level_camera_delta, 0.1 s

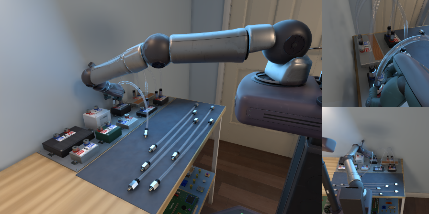R -257 360 946, -29 81 52, 87 0 49, 15, tips 17 27 107, 17 68 108, 6 45 68, -10 41 61, -21 40 55. Base. Camera 451, -1 40 91, 100 3 0

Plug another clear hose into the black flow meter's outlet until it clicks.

R500495501499500499501t499499500i500500500m500499505r500500503l500500501 B500500500
